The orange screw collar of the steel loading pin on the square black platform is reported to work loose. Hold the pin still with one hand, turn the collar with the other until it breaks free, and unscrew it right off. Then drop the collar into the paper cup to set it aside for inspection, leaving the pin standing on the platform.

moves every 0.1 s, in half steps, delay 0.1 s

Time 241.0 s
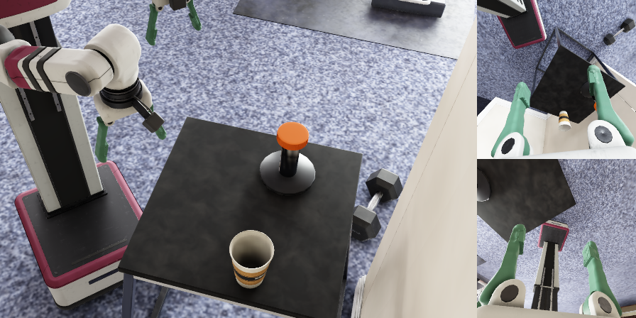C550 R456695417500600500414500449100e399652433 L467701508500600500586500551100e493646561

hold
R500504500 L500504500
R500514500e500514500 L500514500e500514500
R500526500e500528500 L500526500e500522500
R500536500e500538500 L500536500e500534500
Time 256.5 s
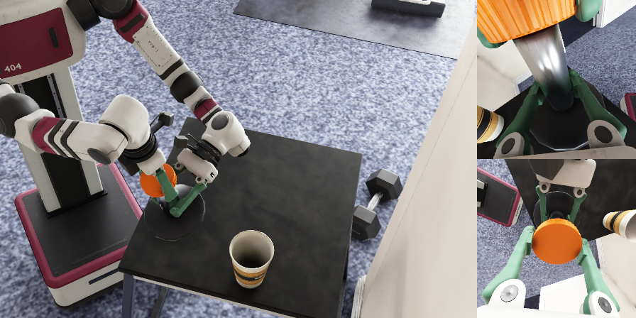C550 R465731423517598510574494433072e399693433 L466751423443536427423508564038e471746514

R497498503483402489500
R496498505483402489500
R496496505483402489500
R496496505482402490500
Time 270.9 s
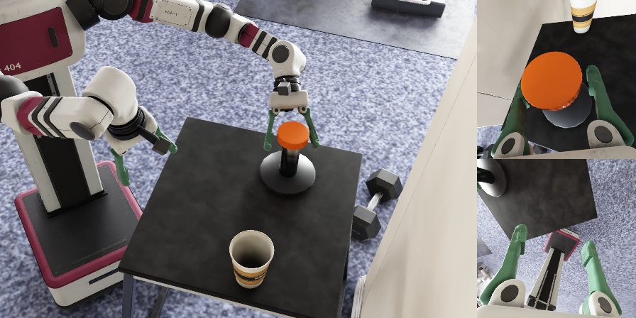C550 R461713422517598511423520439095e398681432 L537744462508558419401500490097e490721550

L499472502524500504500
L501480503516500503500
L499490502508502501500
hold
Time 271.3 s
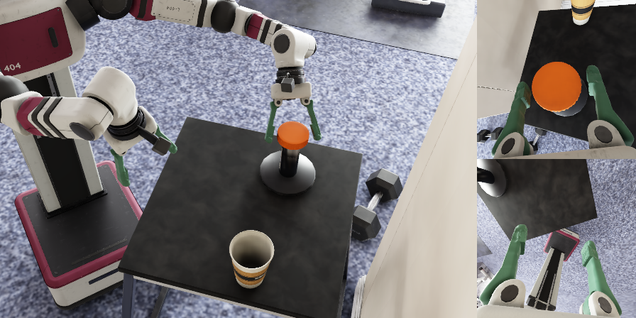C550 R461713422517598511423520439095e398681432 L537739463508570429401500490097e495713546

hold
L500500500500500500460
L500498500500500500460
L500498500500500500460
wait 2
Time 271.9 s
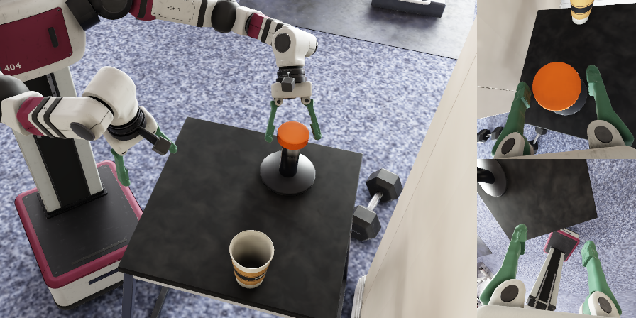C550 R461713422517598511423520439095e398681432 L537739463507571430400500490097e495713545

L498500499500500500460
L498500499500500500460
L500500500500500500460
L500500500500500500490
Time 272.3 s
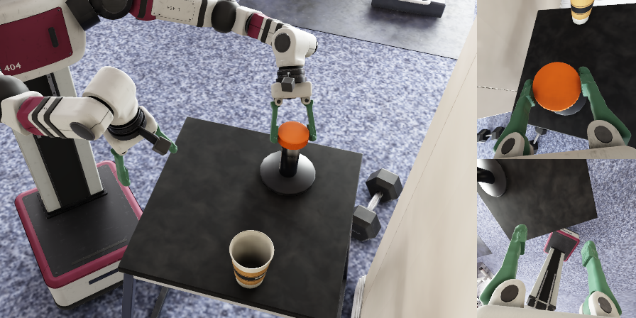C550 R461713422517598511423520439095e398681432 L537739463507571430400500490072e495713545

L500500500500500500490
L500500500500500500490
hold
hold
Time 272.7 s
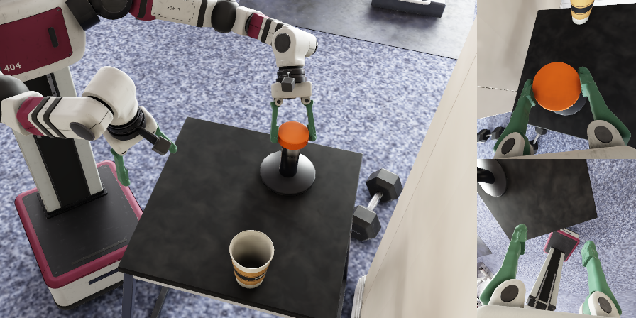C550 R461713422517598511423520439095e398681432 L537739463507571430400500490071e495713545

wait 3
L500494500
L500488500
L500480500
L497470501
L493464501
